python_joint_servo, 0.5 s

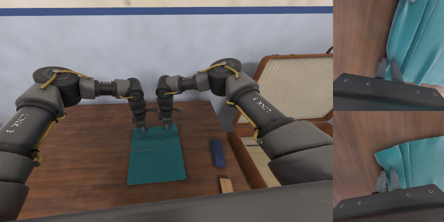R joints 91 2 -114 78 -69 12 74, 513 -46 143, -13 0 -99, -99 -6 13, 13. L joints 91 10 -113 87 -68 9 80, 505 96 142, -13 -1 -99, -99 -5 13, 13. Torso joints 697. Base. Head -6 49. Camera 128 -8 730, 66 -7 -75, -10 -100 0
right.servo_j([1.583, 0.027, -1.984, 1.368, -1.197, 0.218, 1.295])
right.gripper.move(0.013)
left.servo_j([1.583, 0.173, -1.969, 1.513, -1.195, 0.162, 1.398])
left.gripper.move(0.013)
torso.move(0.697)
base.move(0.000, 0.000, 0.000)
head.move(-0.099, 0.851)

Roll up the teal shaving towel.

right.servo_j([1.589, 0.053, -1.972, 1.479, -1.180, 0.095, 1.376])
right.gripper.move(0.007)
left.servo_j([1.587, 0.193, -1.963, 1.617, -1.185, 0.043, 1.475])
left.gripper.move(0.006)
